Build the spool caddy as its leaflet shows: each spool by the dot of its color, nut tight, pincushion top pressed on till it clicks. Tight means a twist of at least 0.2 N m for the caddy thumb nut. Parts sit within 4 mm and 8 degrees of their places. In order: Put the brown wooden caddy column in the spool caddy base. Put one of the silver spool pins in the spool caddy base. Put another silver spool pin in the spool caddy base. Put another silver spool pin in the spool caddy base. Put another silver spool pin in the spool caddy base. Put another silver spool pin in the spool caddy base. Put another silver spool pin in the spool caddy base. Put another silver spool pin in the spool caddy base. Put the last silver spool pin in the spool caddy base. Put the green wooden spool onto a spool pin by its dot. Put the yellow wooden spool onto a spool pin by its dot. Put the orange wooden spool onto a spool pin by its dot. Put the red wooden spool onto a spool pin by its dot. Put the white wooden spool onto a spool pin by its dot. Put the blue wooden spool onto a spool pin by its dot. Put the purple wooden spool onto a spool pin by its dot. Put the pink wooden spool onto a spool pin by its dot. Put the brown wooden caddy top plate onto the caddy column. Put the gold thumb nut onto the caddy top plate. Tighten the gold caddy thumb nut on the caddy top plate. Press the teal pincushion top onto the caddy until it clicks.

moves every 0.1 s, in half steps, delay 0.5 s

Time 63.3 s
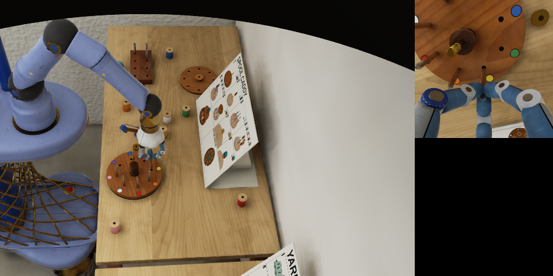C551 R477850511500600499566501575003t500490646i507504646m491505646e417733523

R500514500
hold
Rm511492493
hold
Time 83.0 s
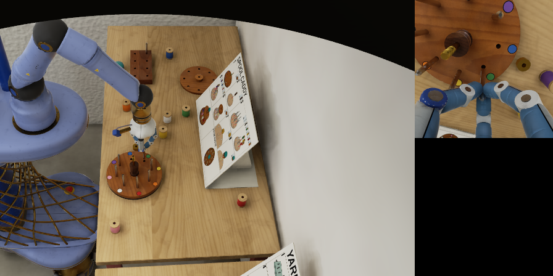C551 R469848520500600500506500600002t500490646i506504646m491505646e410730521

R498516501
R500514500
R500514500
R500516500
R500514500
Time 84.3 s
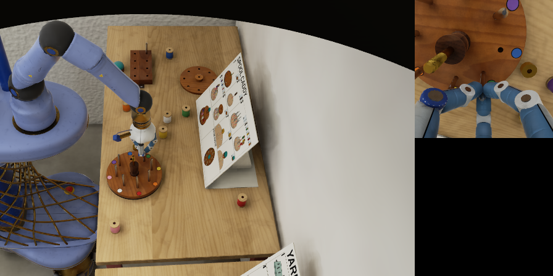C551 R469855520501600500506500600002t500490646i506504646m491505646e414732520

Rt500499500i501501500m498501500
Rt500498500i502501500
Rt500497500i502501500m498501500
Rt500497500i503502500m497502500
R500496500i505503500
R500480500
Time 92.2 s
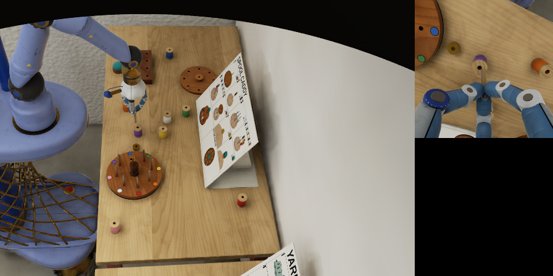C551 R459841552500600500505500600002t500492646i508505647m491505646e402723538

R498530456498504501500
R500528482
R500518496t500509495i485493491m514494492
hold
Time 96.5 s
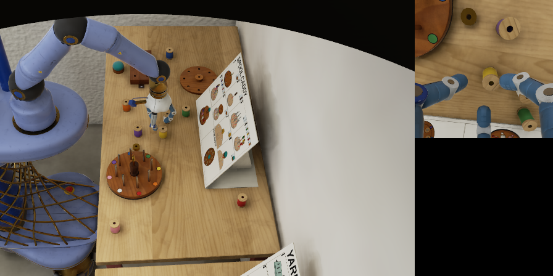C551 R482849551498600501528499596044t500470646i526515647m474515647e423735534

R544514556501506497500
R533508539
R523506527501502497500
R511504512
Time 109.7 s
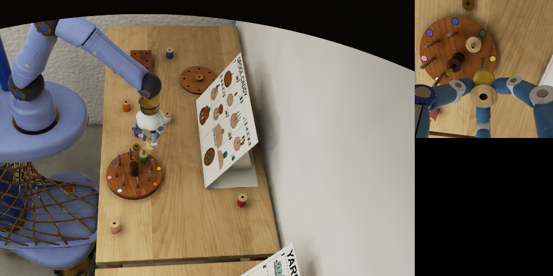C551 R476829512501600500597500475026t500478646i518511646m482510646e409726533

R503516501499500503500
R505530502500500504500
R505544502500500504500
R503550501
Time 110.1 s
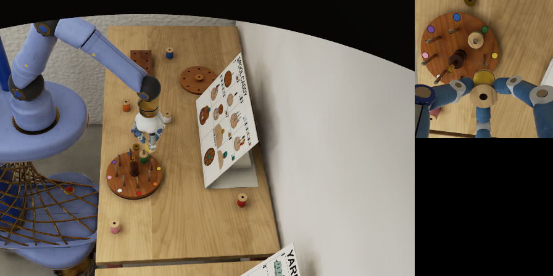C551 R476830511500600500597500475026t500478646i518511646m482510646e409727533

R500544500
R500534500t500510496i488493494m512494495
R500524500
R500518500
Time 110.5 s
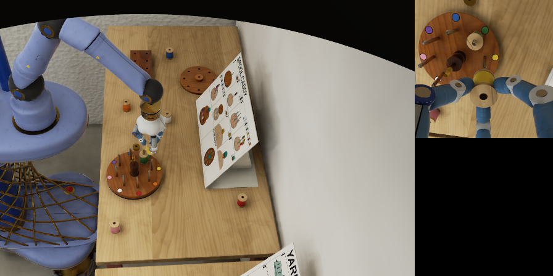C551 R477834511498600500597502475026t500478646i518510646m482510646e412728532

R499522498
R497528499
R498538501
R498544501
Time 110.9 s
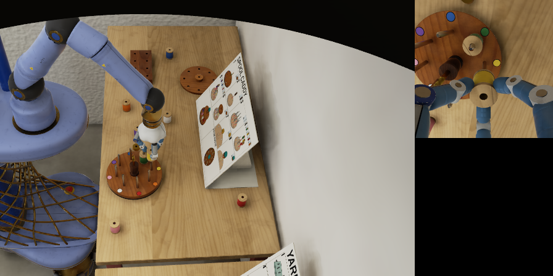C551 R477842511497600500597503475026t500478646i518510646m482510646e417731531

R500546500
R500540500
R500530500
R500522500
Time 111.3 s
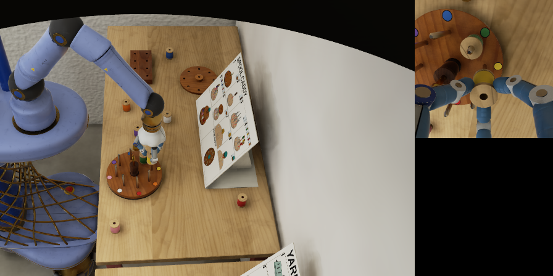C551 R477848511497600500597503475026t500479646i518510646m482510646e419733530

hold
hold
hold
hold
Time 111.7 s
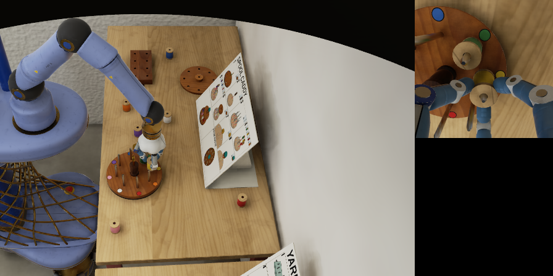C551 R477857511497600500597503475026t500479646i518510646m482510646e424736528

R500502500t500505498i493497497m506496497
R500504500t500499500i499500500m501500500
R500504500i501500500m499500500
Rt500498500i501501500m499501500
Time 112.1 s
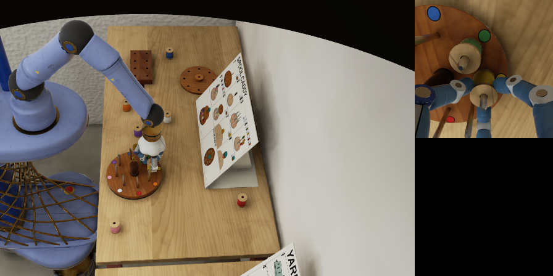C551 R477860511497600500597502475026t500479646i518510646m482510646e426738528

Rt500498500i502501500m498501500
Rt500498500i502501500m498502500
Rt500498500i502501500m498502500
R499496498i502501500m497502500
R500478500t500498500i502501500
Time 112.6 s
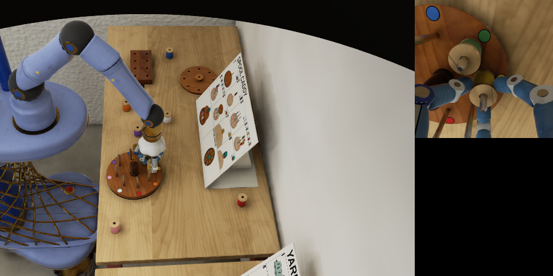C551 R477860511498600500597502475029t500477646i520511646m481511646e426738528

R496458502i502501500
R490444512
R481440523500498500500t500497500i503502500m497501500
R466452544500496500500t500497500
R450470561500496500500
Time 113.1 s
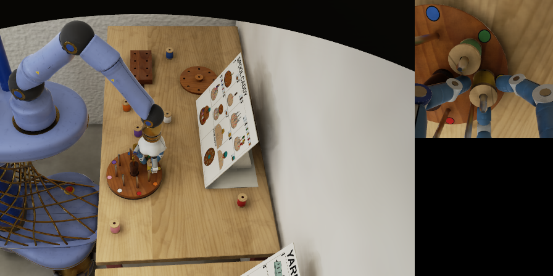C551 R477860511497600500597502475035t500474646i522512646m478513646e426738528

R440490576502496499500m499501500
R436506585503494501500
R437514593501494502500
R444518596500494500500
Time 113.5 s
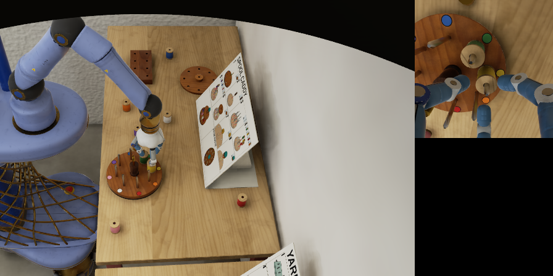C551 R475850513498600500597502476039t500472646i524513646m476514646e419732531

R453520601502492499500
R459520604503492501500
R469518606503494501500
R475518609502494499500
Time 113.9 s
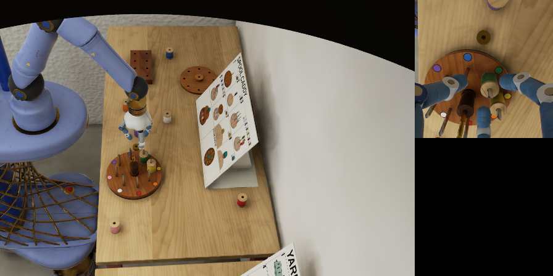C551 R463847529499600500598501479044t500470646i526515646m474515646e408726538

R480520611500494500500
R486520608502494499500e524514537
R492516594e523514531
R494514580503498501500
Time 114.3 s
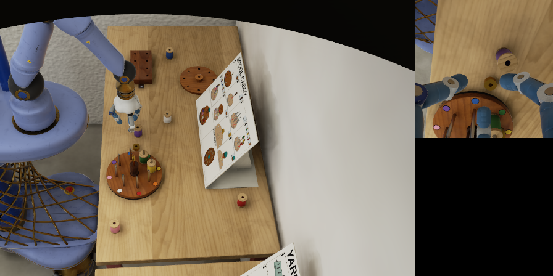C551 R453851550499600500599501484044t500470646i526515646m474515646e404724545

R495510561
R498506539502498499500
R498502519
hold
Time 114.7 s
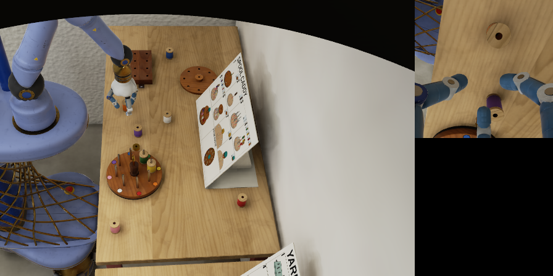C551 R449855573500600499599500489044t500470646i526515646m474515646e407725553

hold
hold
R498512496
R496524493
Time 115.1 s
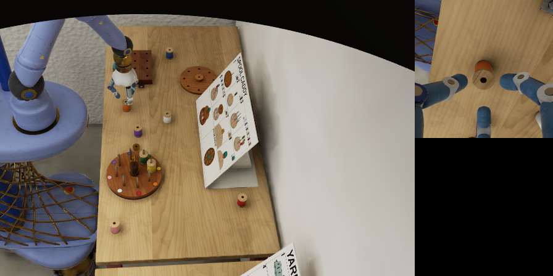C551 R448857586500600499599500490044t500470646i526515646m474515646e410728559

R499530494
R498532496t500502500i498499500m502499500
R497526499t500504500i496498500m504498500
R498520501t500504500
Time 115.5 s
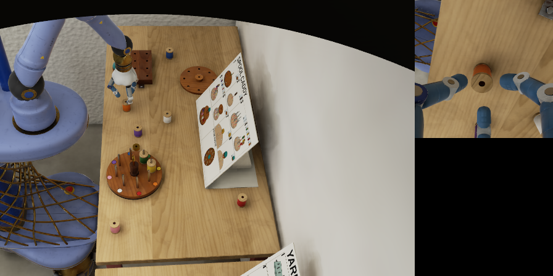C551 R448857587500600500600500490044t500470646i526515646m474515646e410728559

Rt500504500i496498500m504497500
R502502499t500504500i496498500m504497500
Rt500504500i496498500m504497500
Rt500504500i496498500m504498500
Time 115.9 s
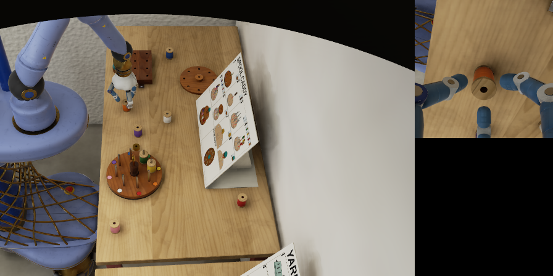C551 R447863586500600500600500490044t500470646i526515646m474515646e414730561

Rt500504500i499500500m501500500
R499498498t500502499i497498498m504498498
R502486495t500505498i491495496m509495496
R504474487500502500500t500509496i486491493m514492493
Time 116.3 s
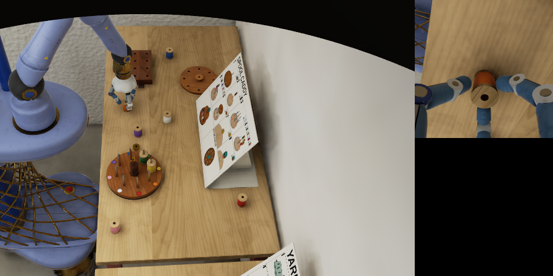C551 R447866586500600500600500490034t500475646i522513646m478513647e416732562

R511464465500508500500m514492493
R519460441500514500500t500510496i487493494
R526458424500520500500m513494494
R530458413500524500500
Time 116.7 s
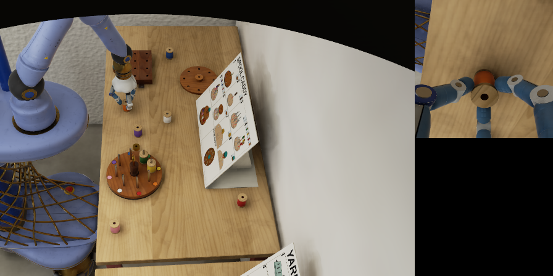C551 R447866586500600500600500490029t500478647i520512647m480512647e416732562

R531460408498528501500i488493494
R530462406498530501500
R532462405498532501500
R530462406498534501500
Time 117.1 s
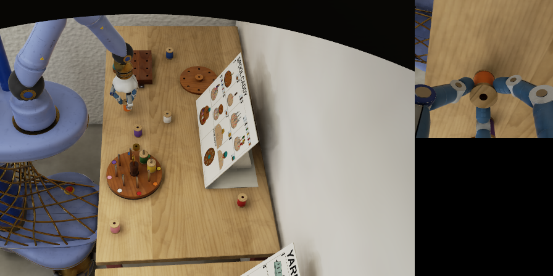C551 R450859579500600500599500485026t500478646i518510646m481510646e411728556

R532462405498536501500
R532462405500536500500
R531462408500534500500
R530462406498534501500
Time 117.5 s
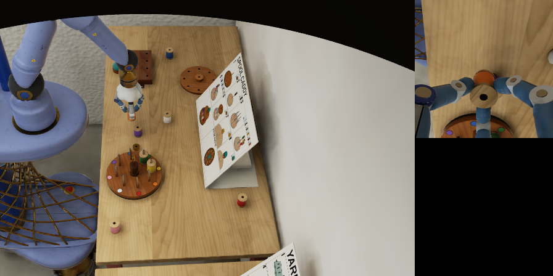C551 R456850559500600501594500466026t500479646i518511646m481510646e406724548

R530464406497532499500
R531466408497530499500
R531466408498528501500
R530468410498524501500
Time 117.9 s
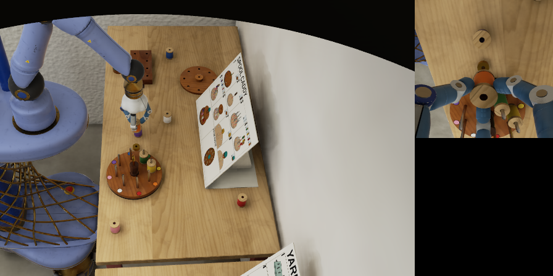C551 R462842539500600501582500443026t500479646i518511646m481510646e403723542

R527476421499518498500
R519484436499514498500
R514496457
R510506475
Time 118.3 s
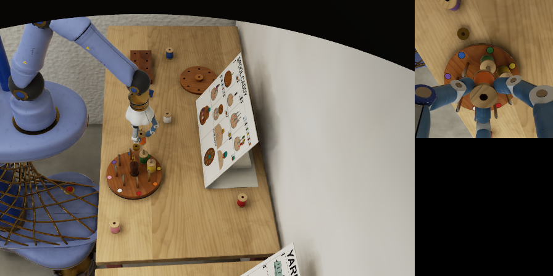C551 R468835522500600501568500427026t500479646i518511646m481510646e405724538

R505508488
hold
hold
R498498501
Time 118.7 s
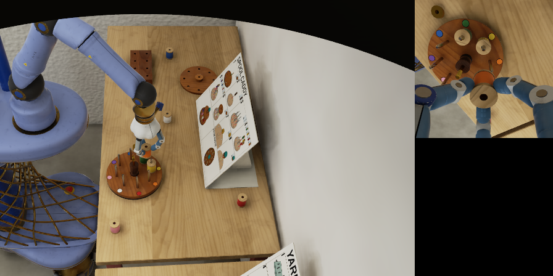C551 R474829503500600501555500416026t500479646i518511646m481510646e410727533

R500500500
R502514499501500502500
R504530500
R504544500501500502500
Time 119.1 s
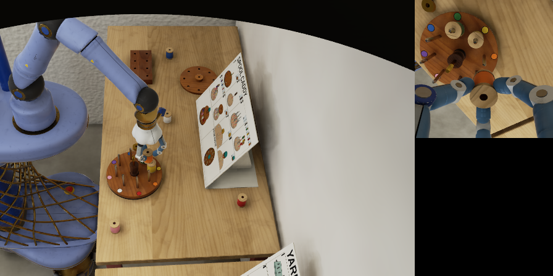C551 R475830499500600500554500416026t500479646i518511646m481510646e412728531

R500550500t500510495i489492494
R500544500
R500534500
R500524500
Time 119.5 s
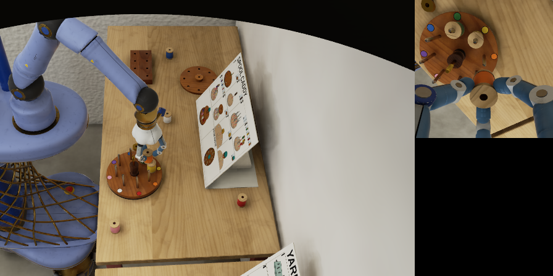C551 R475831499500600500554500416026t500479646i518511646m481510646e412728531

R500520500
R500522500
R498528501
R498538501
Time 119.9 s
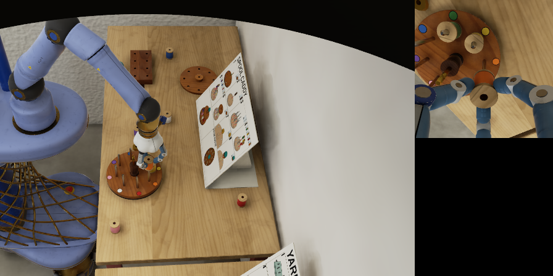C551 R475840499499600501554501416026t500479646i518510646m481510646e417731529

R498546501
R500544500
R500540500
R500530500
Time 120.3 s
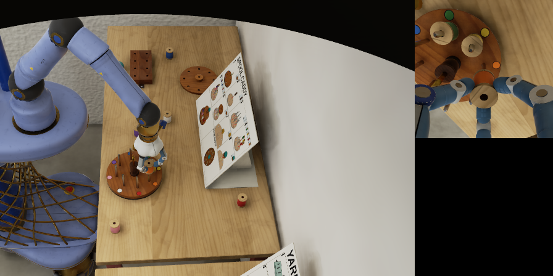C551 R476846499499600501554501416026t500479646i519510646m482510646e420733529

R500520500
R498510501
hold
R500500500
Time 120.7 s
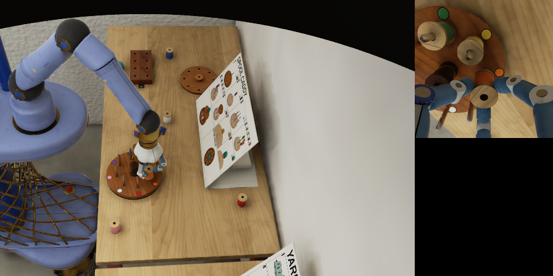C551 R475855499499600501554501416026t500479646i519510646m482510646e424736527

hold
hold
R499502498
R501504497t500507497i491494496m509495496
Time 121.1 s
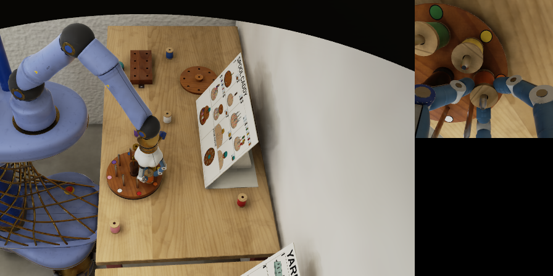C551 R475860499499600501554501416026t500479646i519510646m482510646e426739526

Rt500503499i497498499m503498499
R500500500t500499500i501500500m499500500
Rt500499500i501501500m499501500
Rt500498500i501501500m499501500
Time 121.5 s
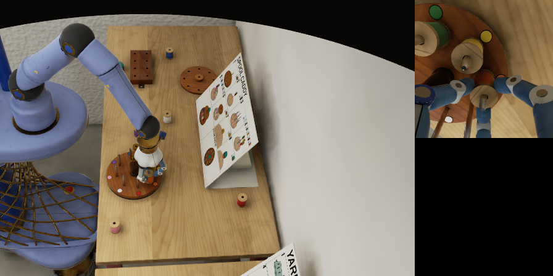C551 R475860499499600501554501416026t500479646i519510646m482510646e426739526

Rt500498500i502501500m498501500
Rt500498500m498501500
hold
Rt500499500i502501500m498501500
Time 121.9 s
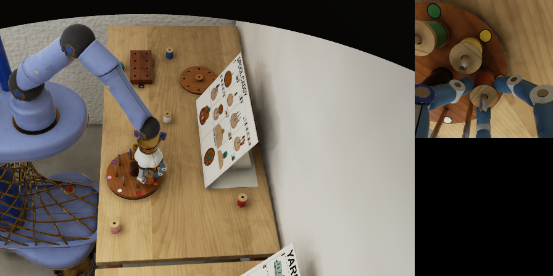C551 R475860499499600501554501416030t500477646i520511646m480511646e427739526

Rt500498500
Ri502501500m499501500
Ri501501500m499501500
hold
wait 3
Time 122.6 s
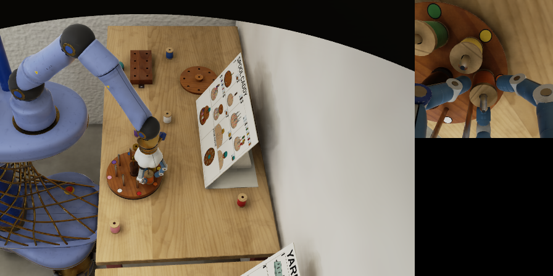C551 R475860499499600501554501416035t500475646i522513646m477513646e427739526

R500496500
R500482500
R503466501
R515454503500496500500
R529448508500490500500t500497500i503502500m497502500
R546442510500480500500
R556438512500472500500
R558440513500468500500
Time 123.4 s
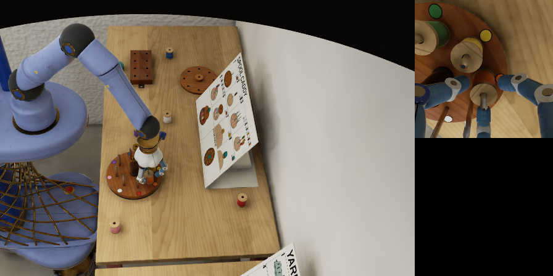C551 R475859499499600501554501416038t500473646i524514646m476514646e426738526

R557444516500466500500
R556446514500466500500
R556446514499466498500
R558446513499466498500
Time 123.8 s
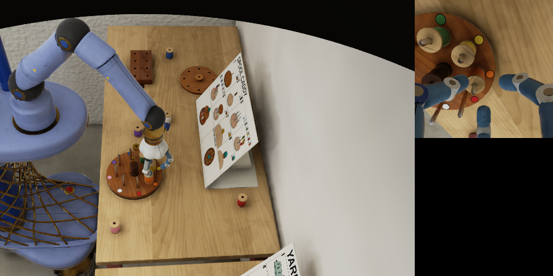C551 R481848500499600501560501420043t500471646i525515647m474515646e424736528

R558446513499468498500
R556450512500474500500
R546458510500480500500
R533468508
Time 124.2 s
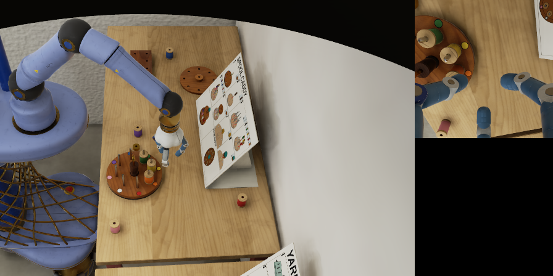C551 R492837503499600500576501435045t500470646i527515647m473515647e426737529

R523478506501496497500
R513488503
R504496500500500500500
R500500500
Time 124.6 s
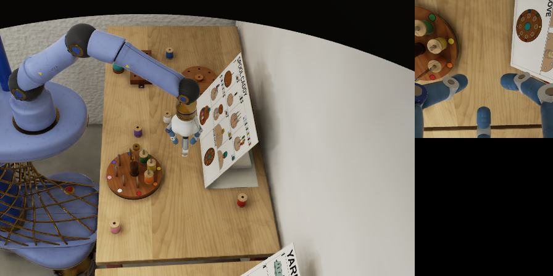C551 R504825505500600500589500455045t500470646i527516647m473515647e430741528

hold
B501499500
B501492500
B503479500
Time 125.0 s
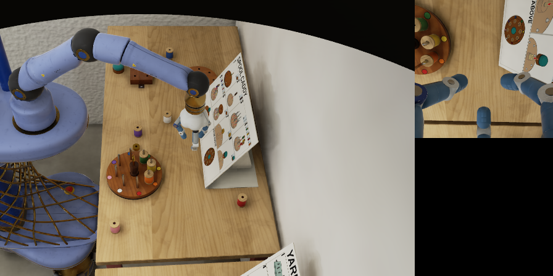C551 R511819507500600500592500461045t500470646i527516647m473515647e433744528

B505466501
B506455501
B506450501
B506451500
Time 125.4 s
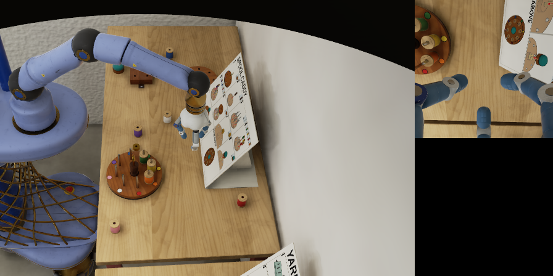C551 R511819507500600500592500461045t500470646i527516647m473515647e434745528

B506456500
B505467500
B503481501
hold
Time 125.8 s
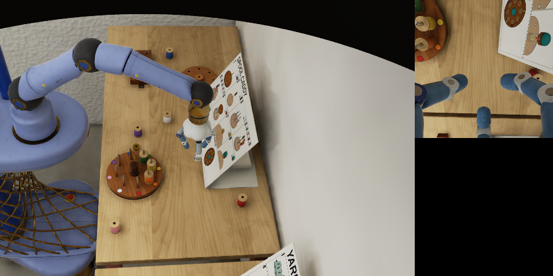C551 R513819497500600500592500461045t500470646i527516647m473515647e436744515

hold
hold
hold
R504480500500496500500
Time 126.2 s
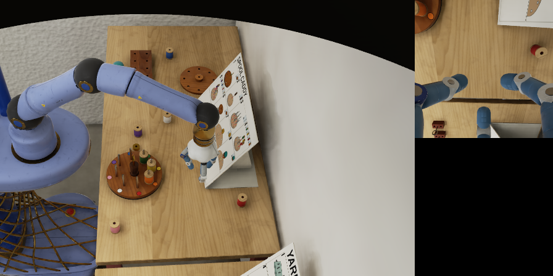C551 R518819476500600500592500461045t500470646i527516647m473515647e440745497

R511464503499488498500
R525468505498480496500
R538484508500472496500
R545504509500466496500
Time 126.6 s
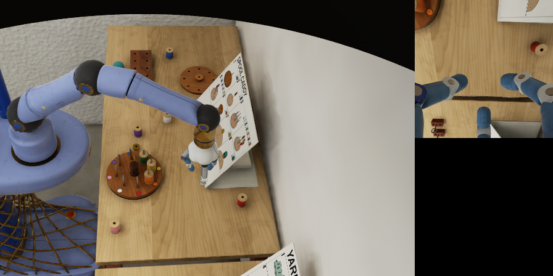C551 R518819475500600500592500461045t500470646i527516647m473515647e440745496

R544516507497464495500
R542524508496462493500
R538526508496462493500
R534526505497464495500
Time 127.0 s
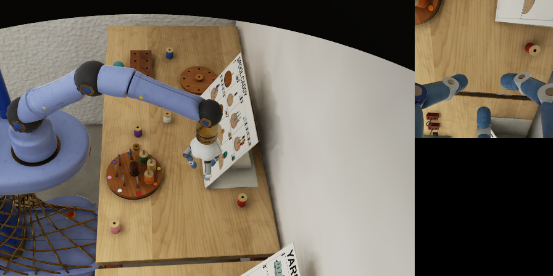C551 R520814475501600499595499469045t500470646i527516647m473515647e441746496

R532524506497464495500
R530526507496464493500
R530526505495464494500
R528528506495462494500
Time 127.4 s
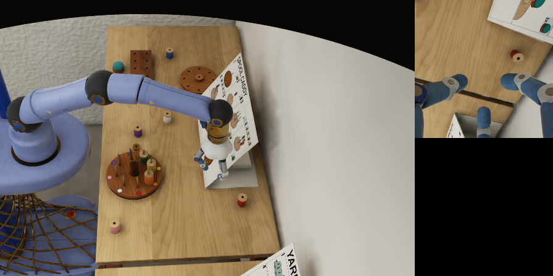C551 R530816477505600499600495495045t500470646i527516647m473515647e448753495

R528528506495462494500
R524528503495464494500
R524530503495464494500
R524532503493464495500
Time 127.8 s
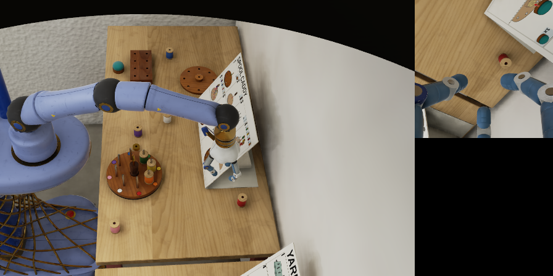C551 R536821478508600499598492519045t500470646i527516647m473515647e452759494

R524532503493462495500
R521534505493464495500
R521536505492464493500
R518538504492464493500
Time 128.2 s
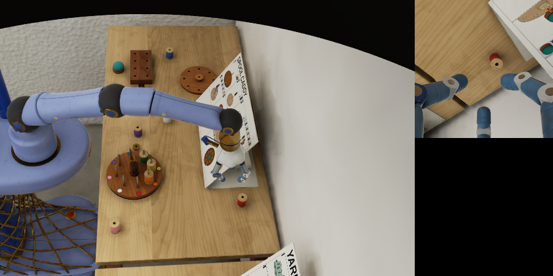C551 R543828479513599498587490548045t500470646i527516647m473515647e455765494

R517540503491464496500
R515544503491464496500
R515548503491464496500
R512552501491464496500
